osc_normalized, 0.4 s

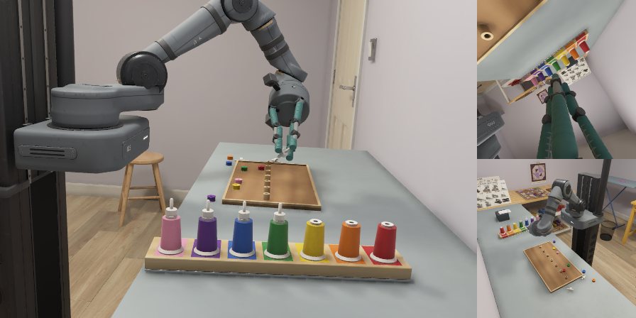R 489 38 148, -3 -87 -49, 99 4 -13, 21. Base. Camera 431 -923 335, -5 97 -22, 100 6 5

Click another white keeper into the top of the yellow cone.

[0.070, -0.516, 0.020, -0.289, -0.344, -0.068, 1.00, 0.000, 0.000, 0.000]
